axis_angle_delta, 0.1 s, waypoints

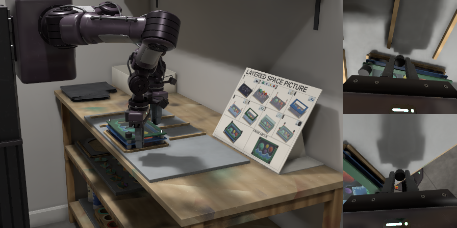R 312 -189 67, 0 0 -100, -55 -83 -1, 24. L 468 35 67, 0 0 -100, 16 -99 0, 24. Base. Camera -224 -1583 609, 41 87 -28, 91 -42 0

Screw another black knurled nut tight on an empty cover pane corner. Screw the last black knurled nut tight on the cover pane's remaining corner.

right position: 2.1 1.3 4.2; rotation: -0.01 0.00 1.00 32.0; gripper: 0.0
left position: -1.6 0.7 4.2; rotation: 0.01 0.01 1.00 20.1; gripper: 0.0
base: 0.1 0.0 0.0
